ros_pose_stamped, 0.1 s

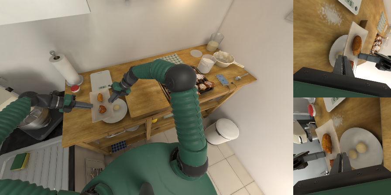R 532 53 1012, 1 71 -71, -3 -71 -71, 6. L 534 183 1014, -2 -71 -70, -2 -70 71, 5. Base. Camera 101 -24 1611, 51 -20 -83, -37 -93 0
right_pose: {position: {x: 0.5318, y: 0.0531, z: 1.0121}, orientation: {x: -0.924, y: 0.015, z: -0.002, w: 0.382}}
right_gripper: {position: 0.0061}
left_pose: {position: {x: 0.5340, y: 0.1828, z: 1.0142}, orientation: {x: 0.922, y: -0.012, z: -0.008, w: 0.386}}
left_gripper: {position: 0.0052}
base: {forward: 0.0000, left: 0.0000, turn_left: 0.000}

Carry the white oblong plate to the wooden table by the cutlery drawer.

right_pose: {position: {x: 0.5331, y: 0.1061, z: 1.0118}, orientation: {x: -0.924, y: 0.011, z: 0.000, w: 0.382}}
right_gripper: {position: 0.0000}
left_pose: {position: {x: 0.5333, y: 0.2312, z: 1.0126}, orientation: {x: 0.924, y: -0.009, z: -0.005, w: 0.383}}
left_gripper: {position: 0.0004}
